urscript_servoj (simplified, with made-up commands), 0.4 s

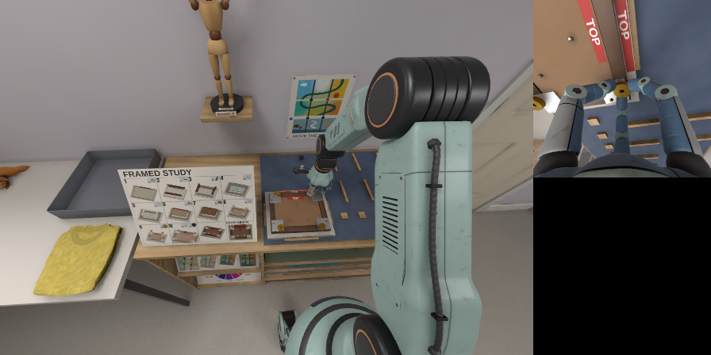R joints 3 38 107 1 30 39, 476 -23 57, 0 1 -100, 74 -68 -1, 19, tips 0 -18 146, 15 9 146, -15 8 146. Torso joints 312. Base. Camera 44 205 737, 60 -4 -80, -7 -100 0
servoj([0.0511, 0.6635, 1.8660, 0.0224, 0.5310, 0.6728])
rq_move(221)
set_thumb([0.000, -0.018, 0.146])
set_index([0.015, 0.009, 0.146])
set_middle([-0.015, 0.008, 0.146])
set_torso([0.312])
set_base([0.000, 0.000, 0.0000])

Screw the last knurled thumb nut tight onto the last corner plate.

servoj([0.0500, 0.6630, 1.8684, 0.0173, 0.5266, 1.5153])
rq_move(248)
set_thumb([0.000, -0.006, 0.141])
set_index([0.000, 0.001, 0.138])
set_middle([0.001, -0.002, 0.137])
set_base([0.000, 0.000, 0.0001])
